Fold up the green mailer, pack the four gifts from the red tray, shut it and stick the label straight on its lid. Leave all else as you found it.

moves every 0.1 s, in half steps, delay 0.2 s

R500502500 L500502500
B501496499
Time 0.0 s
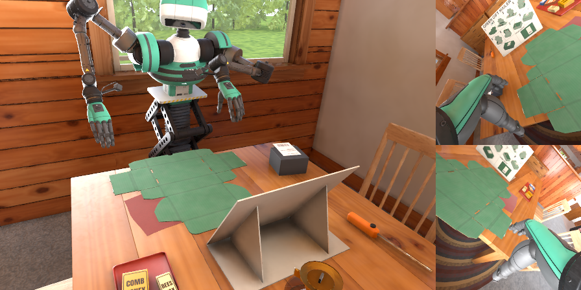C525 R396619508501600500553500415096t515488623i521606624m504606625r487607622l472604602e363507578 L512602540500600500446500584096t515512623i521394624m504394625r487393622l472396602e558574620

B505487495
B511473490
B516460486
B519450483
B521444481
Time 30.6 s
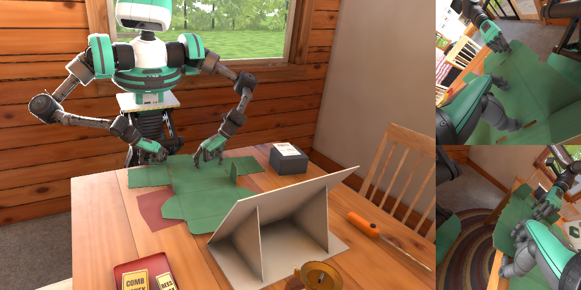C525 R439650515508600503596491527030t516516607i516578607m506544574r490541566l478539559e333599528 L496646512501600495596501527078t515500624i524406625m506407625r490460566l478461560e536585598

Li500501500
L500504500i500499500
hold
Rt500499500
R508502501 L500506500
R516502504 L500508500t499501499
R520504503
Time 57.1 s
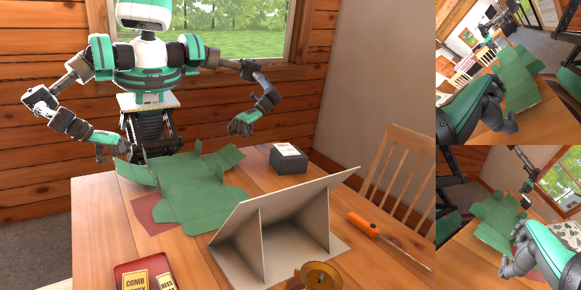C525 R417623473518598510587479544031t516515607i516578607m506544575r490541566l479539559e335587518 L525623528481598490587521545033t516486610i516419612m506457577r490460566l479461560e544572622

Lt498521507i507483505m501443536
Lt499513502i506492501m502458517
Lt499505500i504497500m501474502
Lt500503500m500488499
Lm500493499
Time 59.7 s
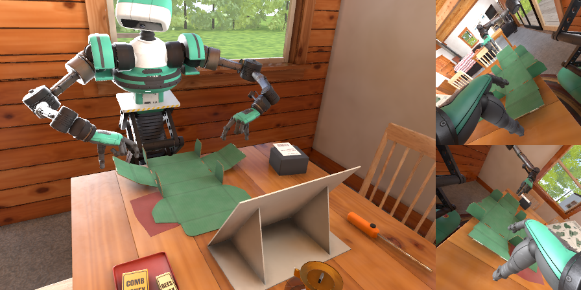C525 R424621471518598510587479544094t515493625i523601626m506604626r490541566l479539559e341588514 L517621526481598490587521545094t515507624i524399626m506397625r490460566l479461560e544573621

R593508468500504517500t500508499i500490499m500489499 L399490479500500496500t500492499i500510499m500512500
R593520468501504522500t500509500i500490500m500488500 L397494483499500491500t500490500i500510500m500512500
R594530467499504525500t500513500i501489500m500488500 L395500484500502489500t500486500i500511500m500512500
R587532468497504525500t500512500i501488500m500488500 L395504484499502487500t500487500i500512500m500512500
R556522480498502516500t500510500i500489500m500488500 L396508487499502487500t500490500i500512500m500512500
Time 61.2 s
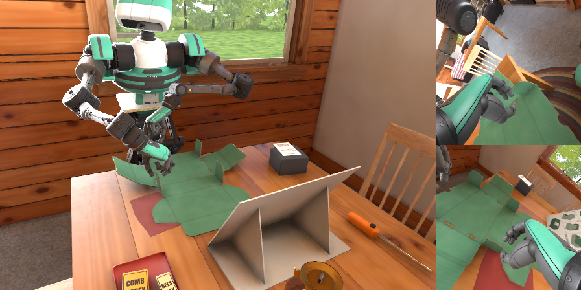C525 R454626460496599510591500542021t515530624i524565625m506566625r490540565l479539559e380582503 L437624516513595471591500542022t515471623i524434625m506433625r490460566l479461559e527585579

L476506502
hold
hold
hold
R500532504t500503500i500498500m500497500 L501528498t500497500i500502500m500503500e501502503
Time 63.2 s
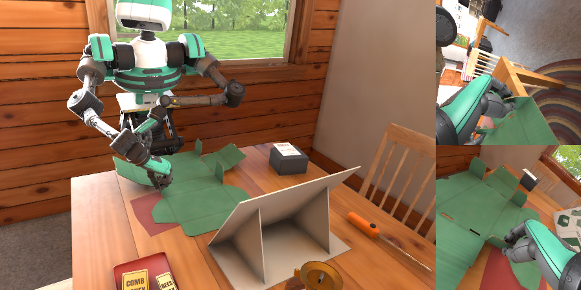C525 R455639461496599510591500542000t514540624i523553625m504553626r490540565l479539558e382586506 L430636514517591462591500542000t515460624i523448625m505448626r490460565l479461558e521591577

Rr500500497 L514490473491500495500t504471486r500500497
Rr500500497l500500498 L518494468489500494500t502471486m498516490r500500497l500500498
Rm498484491r500500497l500500498 L520498465488500493500m496517490r500500497l500500498
L521502461488498493500
Rr500501497l500501498 L522508459488498493500i497512494r500499497l500499498
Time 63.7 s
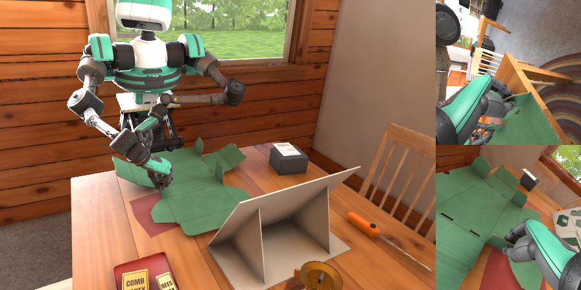C525 R455639461496600509591500542000t514540624i523552625m507552626r490540560l479540554e383586506 L433633509520587455591500541000t517460624i524448625m506447626r490460560l479461554e521590576

L523512462487500495500
R498504506 L522518463489500494500
R497502507500500500500t505531485r499501498l500501499 L521522467489498494500t501472486i496511495m497517489r500499499l500499499
R497498509498500499500 L516524470489498494500
R493492512496500499500 L513524477489500494500
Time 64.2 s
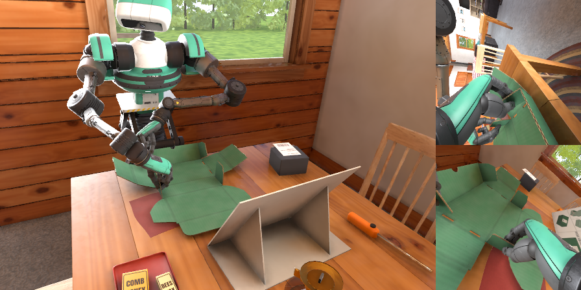C525 R455638461496600509591500542000t514540624i523552625m506552626r490541557l479541552e382586506 L437635500524582448591500542000t516459624i524448624m507447626r490459557l479459552e521590577

R491488518493500497500 L510518485r499499499l500499499
R492488522489500496500r500501499l500500499e446510501
R490488528486500493500
R488488532482498491500
R487492536478498490500
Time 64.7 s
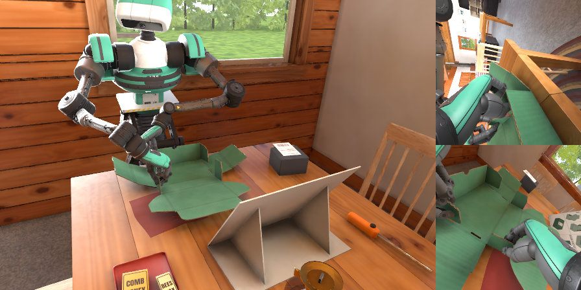C525 R454635464500600499591500541000t514540624i523553625m506552626r490542556l478542551e371589506 L439638498525580445591500541000t516459624i523447624m505447626r490458556l478458551e521592577

R485496539476498489500
R484500543474500488500
R484504543471500485500
R487508540471498485500t507531485 Lt501473487i498513495m500518489r500499499
R489510536474498488500
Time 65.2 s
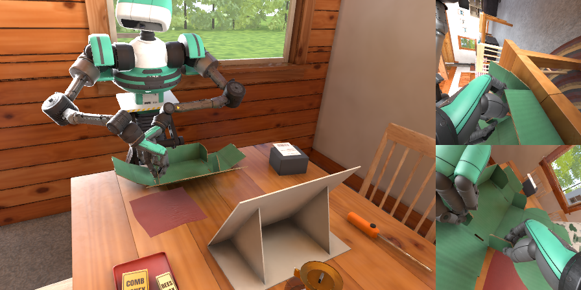C525 R451633471511596475591500541000t513540624i523552625m506552626r490543556l478542551e353593512 L439638498525580445591500541000t516459624i523447625m505447626r490458556l478458551e521592577

R492510527486498493500
hold
R498510506500500500500
Rt508531484 Lt499473487
hold
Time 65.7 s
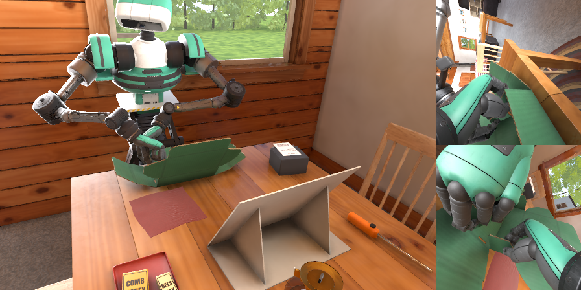C525 R450633474518591462591500541000t513540624i523553625m506552625r490543556l478542551e345594516 L439638498525579445591500541000t517459624i525447625m505448626r490457556l478458551e521592577

Lt499479491i496509496m500513492
Lt499493498i499503499m500505498
Lt500501500i501500500m501500500
Lt500501500i501499500m502498500
Lt500501500i500498500m500498500
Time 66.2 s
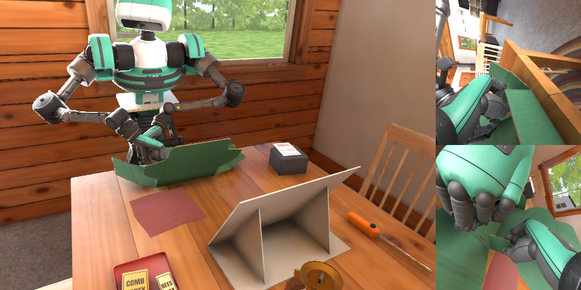C525 R450633474518591462591500541000t513540624i523553625m506552625r490543556l478542551e345594516 L439638498525579444591500541000t517461624i525446625m505447626r490457556l478458551e521592577

Lt500501500i500497500m500497500
R499508504 Lt500505500i500494500m500493500r500501501l500501501
Lt499509500i500491500m501490500r500501502l500500503
Li499493500r500500505l500501504
Lt499505500m501495500r500501504l501502506
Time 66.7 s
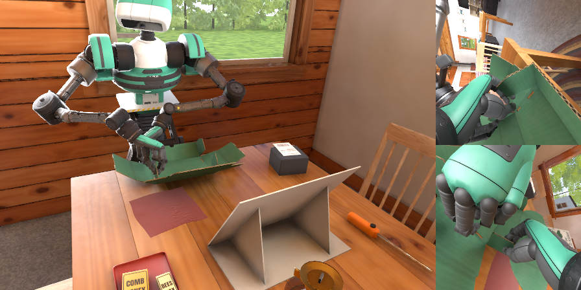C525 R450634475517591463591500541000t514541624i523553625m506552626r490543556l478542551e345594516 L439638497526579444591500542011t517466624i525440625m505440626r490458557l478458552e521592577

Lt499502500i499498500r500502507
Lr500501505l500501502
Lr500501504l500500502
Lr500500502
Rt508530485i497487494m498483490 L499496504
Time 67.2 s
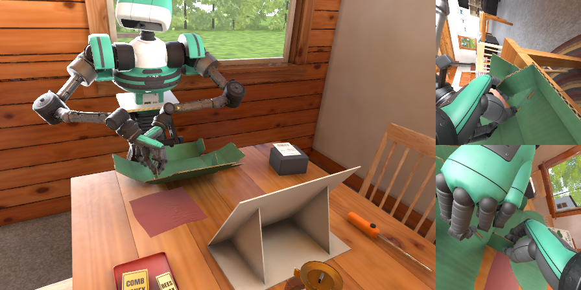C525 R450634475517591463591500541000t514541624i523553625m506552626r490543556l478542551e345594516 L439638497526579444591500542021t515471624i524435625m506435626r490460565l478460558e521592577

L492464516e509480493
L487432529503500503500l501501501
L484434537512500507500
L487454540522500510500
L488474538527500512500
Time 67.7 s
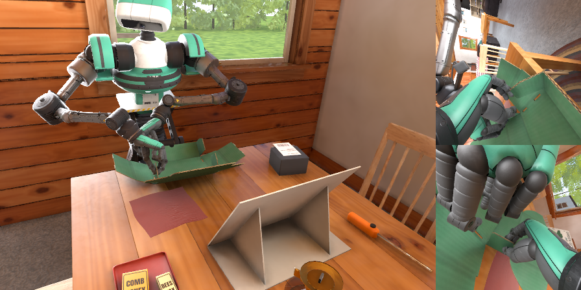C525 R450634475517591463591500542000t515540624i523553625m507552626r490543556l478542551e345594516 L437627502524581447591501542021t515471624i524435625m506435626r490460566l479461560e523587576

L490486537533500514500
L491492535535500515500
L491492535535500515500
L492494538535500515500
L497498544533500514500
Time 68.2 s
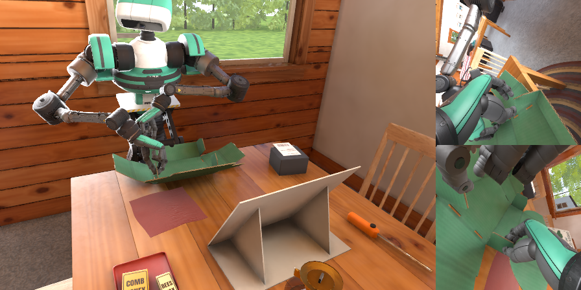C525 R450634475517591463591500542000t515540624i523553625m507552626r490543556l478542551e345594516 L434623513512595472591500542021t515471624i524435625m506435626r490460566l479461560e524584575

L506510553529500513500
L514522565524500511500
L525536576520500510500
L530540580517500506500
L521528553511500504500
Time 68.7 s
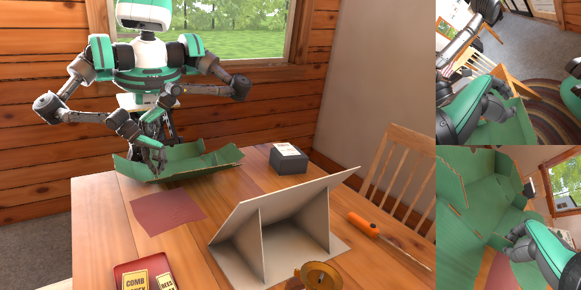C525 R450634475517591463591500542000t515541624i523553625m507552626r490543556l478542551e345594516 L436626529501600495591501542021t515471624i524435625m506435626r490460566l479461560e529585583

L508512520
hold
hold
hold
hold
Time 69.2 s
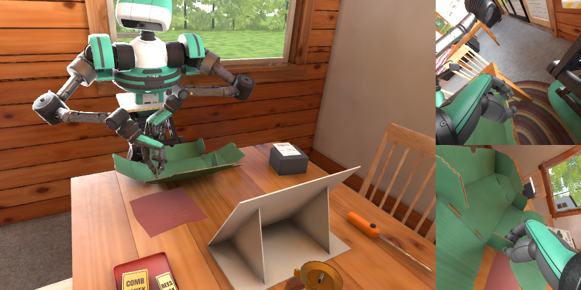C525 R450634475517591463591500542000t515540624i523553625m507552626r490543556l478542551e345594516 L438630536500600500591500542021t515471624i524435625m506435626r490460566l479461560e532586589

Rt508534482i497485493m498481488 L506530519489502496500
Rt509537479i497483492m497479486 L510556536480506490500
Rt509538478 L514558531478506490500e512508541
Ri498482491 L516544508478504492500
R500502500500500500500 L518530481479502492500
L518518462483502494500
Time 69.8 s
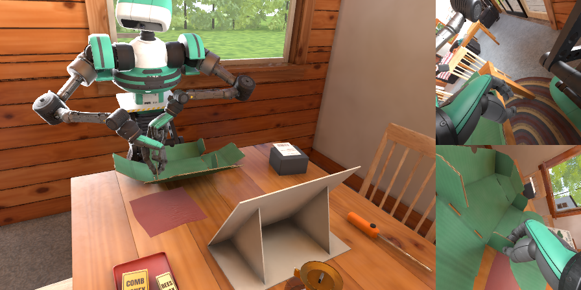C525 R450634475517591463591500542000t514541624i517553624m506552626r490543556l478542551e345594516 L441639540505599488592500539021t515471624i524435625m506435626r490460566l479461560e534588597

R499500502496504499500 L515498459
R499496504493510497500 L513482466496500499500
R497496507491508495500 L513476471m500500499
R497498509489502494500t507537478m497478485 L512480473
R496502511489500496500 L510484472
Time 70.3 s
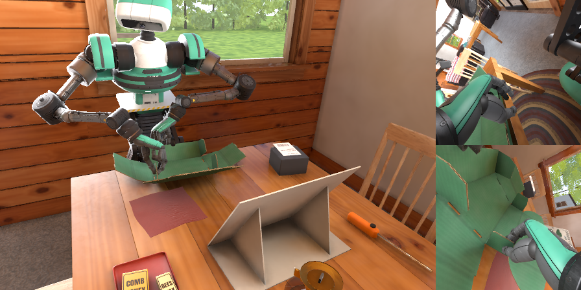C525 R449633475516590460593500538000t516541624i521553625m507552626r490543556l478542551e343594517 L445639532509597478593501538021t515471624i524435625m507435626r490460566l479461560e534587595

R495502513487500495500 L511488470
R494502515485500494500 L514492467
R494504515484500492500 L514494467
R496506516484500492500 L512498468m499500501
R496508518483500494500t506537479i498483491 L510500472m499499501
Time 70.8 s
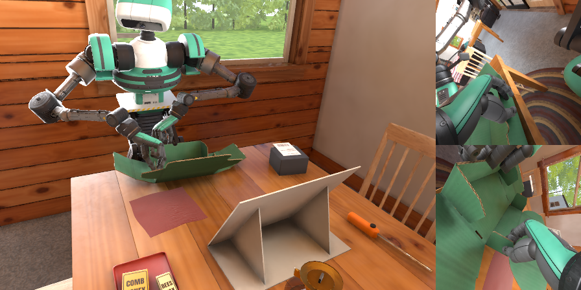C525 R448633477520584449593500537000t516541624i521553625m507552626r490543556l478542551e338594520 L448635524509597478593500538021t515471624i524435625m507436625r490460566l479461560e534584592

R496508518485500494500 L508500478
R496510518488498493500 L506500485
R496510516489498494500i495486493m498480487 L503502491m499497501
R497512514491500497500 L503502493m499496502
R498510510494500498500 Lm499495502
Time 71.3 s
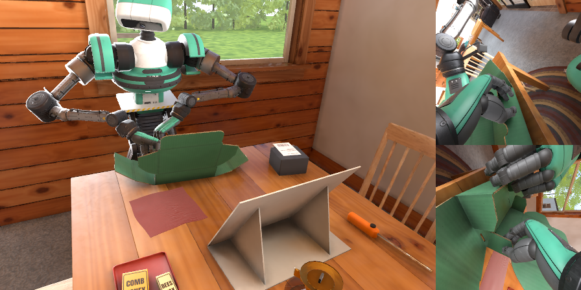C525 R447634480525574438593500537000t515540624i526553625m506551625r490543556l478542551e333595524 L450634520508597478593500538020t515471624i524435625m506438624r490460566l479461560e534584590

hold
Ri494485492 Lm499494502
Lm500493502
Ri496483491
Ri501480490 Lm500494502
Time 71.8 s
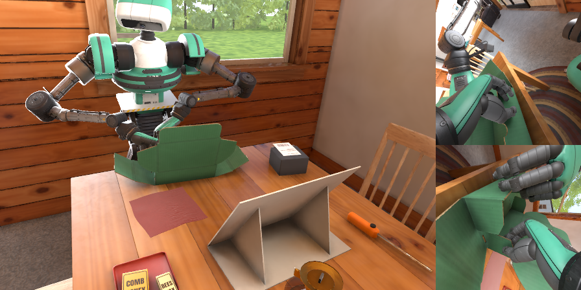C525 R447634481526571435593500537000t514541624i520553624m506551625r490543556l478542551e332595525 L450634519509597478593500538020t515471624i524435625m506437625r490460566l479461560e534584590

Ri499482491 Lm500494502
Rt506539478i495486494m499481488
Ri496484493
Lm499495502
hold
